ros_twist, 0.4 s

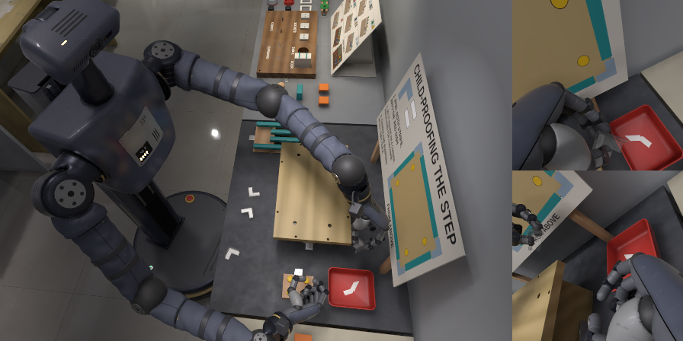R 630 -120 114, -23 96 -16, 94 18 -30, 7, tips 17 31 106, 18 63 108, 6 43 74, -10 40 66, -22 39 60. L 731 -10 196, -10 -42 -90, -97 -17 18, 12, tips 14 -33 124, 23 -59 126, 6 -61 125, -10 -43 56, -22 -42 51. Base. Camera 646 -363 1035, -26 47 -85, 92 38 -7

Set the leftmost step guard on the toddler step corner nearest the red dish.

right_twist: {linear: {x: -0.188, y: 0.013, z: -0.021}, angular: {x: -0.52, y: -1.01, z: 1.11}}
right_gripper: {position: 0.007}
right_thumb: {thumb_x: 0.000, thumb_y: 0.000, thumb_z: 0.000}
right_index: {index_x: 0.000, index_y: 0.000, index_z: 0.000}
right_middle: {middle_x: 0.000, middle_y: 0.000, middle_z: 0.000}
right_ring: {ring_x: 0.000, ring_y: 0.000, ring_z: 0.000}
right_little: {little_x: 0.000, little_y: 0.000, little_z: 0.000}
left_twist: {linear: {x: -0.038, y: 0.024, z: -0.020}, angular: {x: 0.82, y: -0.27, z: -1.18}}
left_gripper: {position: 0.000}
left_thumb: {thumb_x: 0.000, thumb_y: 0.000, thumb_z: 0.000}
left_index: {index_x: 0.000, index_y: 0.000, index_z: 0.000}
left_middle: {middle_x: 0.000, middle_y: 0.000, middle_z: 0.000}
left_ring: {ring_x: 0.000, ring_y: 0.000, ring_z: 0.000}
left_little: {little_x: 0.000, little_y: 0.000, little_z: 0.000}
cmd_vel: {linear: {x: 0.000, y: 0.000}, angular: {z: 0.000}}
